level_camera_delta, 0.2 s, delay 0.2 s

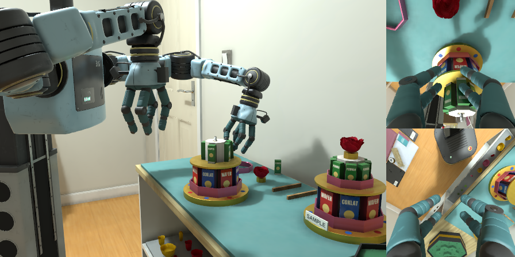R -99 121 711, 0 100 0, 46 0 89, 35, tips 19 -26 131, 19 25 131, -19 26 131, -19 -26 131. L 129 248 1042, -32 94 -13, 39 1 -92, 33, tips 18 25 131, 19 -25 131, -19 -25 131, -19 24 131. Base. Camera 398, 0 18 98, 100 2 0

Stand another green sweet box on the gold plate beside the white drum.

R500500500500500500501t500501500i500500500m500500500r500501500 L488500494500500500499t500500500i500500500m500500500r500500500
